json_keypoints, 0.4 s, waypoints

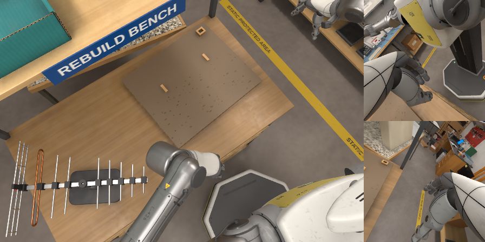R 632 -297 275, 0 0 -100, 100 0 0, 104, tips 9 -10 133, 25 112 135, 7 113 135, -11 113 131. L 293 252 256, 1 0 -100, 33 95 0, 25, tips 15 -30 134, 25 -71 135, 7 -71 135, -11 -43 71. Base. Camera 231 357 1098, 28 -12 -95, -39 -92 0
{"right": {"points": [632.4, -297.0, 395.4, 570.3, -297.0, 275.5, 694.0, -297.0, 275.3], "thumb": [8.8, -10.0, 133.1], "index": [24.9, 112.2, 134.9], "middle": [6.5, 112.7, 135.3], "ring": [-11.4, 113.1, 131.3]}, "left": {"points": [291.9, 251.6, 376.0, 300.0, 272.7, 256.1, 285.4, 230.3, 256.0], "thumb": [15.2, -30.0, 134.3], "index": [25.2, -71.0, 135.4], "middle": [7.2, -71.0, 135.4], "ring": [-10.6, -43.3, 71.0]}, "base": [0.0, 0.0, 0.000]}

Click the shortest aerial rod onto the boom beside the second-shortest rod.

{"done": true}
